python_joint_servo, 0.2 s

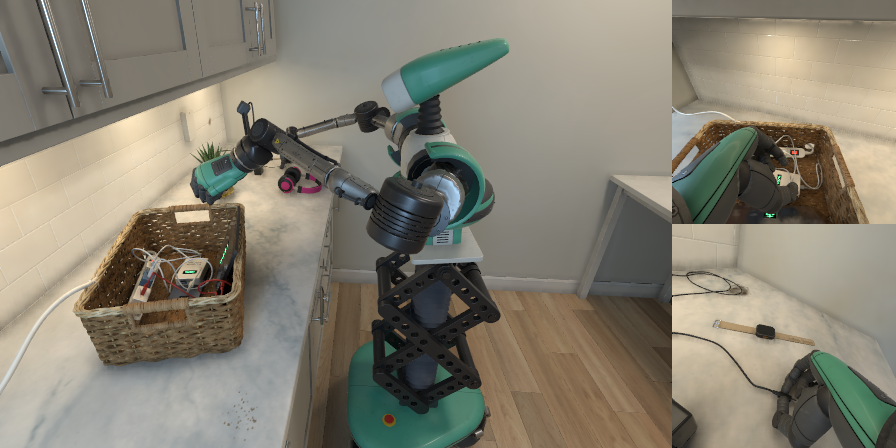R joints 106 64 -122 63 61 -58 106, 577 -633 910, 27 -2 -96, 8 -100 4, 0, tips 18 35 106, 19 55 108, 7 44 66, -10 42 59, -21 41 53. L joints 132 70 -109 116 72 -61 100, 558 226 1155, 35 -50 -79, -83 -56 0, 14, tips 15 -26 124, 15 -67 125, 6 -44 74, -10 -41 66, -21 -40 59. Torso joints 257. Base. Camera 220 998 1494, 6 -88 -47, -100 -7 1
right.servo_j([1.856, 1.120, -2.137, 1.105, 1.057, -1.008, 1.852])
right.gripper.move(0.000)
right.move_thumb(0.018, 0.035, 0.106)
right.move_index(0.019, 0.055, 0.108)
right.move_middle(0.007, 0.044, 0.066)
right.move_ring(-0.010, 0.042, 0.059)
right.move_little(-0.021, 0.041, 0.053)
left.servo_j([2.308, 1.218, -1.897, 2.025, 1.252, -1.060, 1.743])
left.gripper.move(0.014)
left.move_thumb(0.015, -0.026, 0.124)
left.move_index(0.015, -0.067, 0.125)
left.move_middle(0.006, -0.044, 0.074)
left.move_ring(-0.010, -0.041, 0.066)
left.move_little(-0.021, -0.040, 0.059)
torso.move(0.257)
base.move(0.000, 0.000, 0.000)

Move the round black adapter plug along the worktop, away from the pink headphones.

right.servo_j([1.853, 1.119, -2.138, 1.103, 1.058, -1.006, 1.853])
right.gripper.move(0.003)
right.move_thumb(0.018, 0.032, 0.106)
right.move_index(0.019, 0.057, 0.108)
right.move_little(-0.021, 0.040, 0.053)
left.servo_j([2.308, 1.217, -1.897, 2.024, 1.252, -1.060, 1.743])
left.move_thumb(0.015, -0.027, 0.124)
left.move_index(0.015, -0.067, 0.126)
left.move_ring(-0.010, -0.041, 0.065)
